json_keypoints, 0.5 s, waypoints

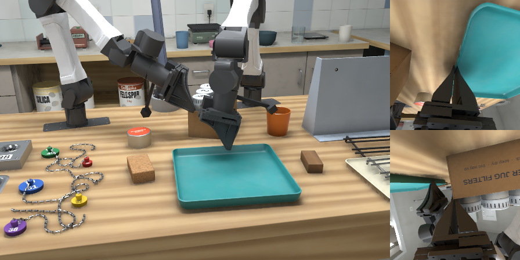R 276 7 84, 47 76 -45, -86 52 -1, 2. L 415 66 25, 0 -25 -97, 98 -20 5, 3. Camera 1230 -277 426, -89 27 -38, 30 95 -1
{"right": {"points": [219.5, -84.3, 137.5, 285.1, 1.6, 84.1, 266.2, 13.0, 83.9]}, "left": {"points": [414.9, 96.4, 140.7, 426.0, 63.8, 25.1, 403.1, 68.5, 24.0]}}

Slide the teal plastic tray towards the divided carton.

{"right": {"points": [219.5, -84.3, 137.5, 284.2, 2.0, 84.1, 267.1, 12.4, 83.9]}, "left": {"points": [405.2, 102.1, 137.3, 428.9, 67.1, 21.8, 375.6, 77.8, 20.4]}}
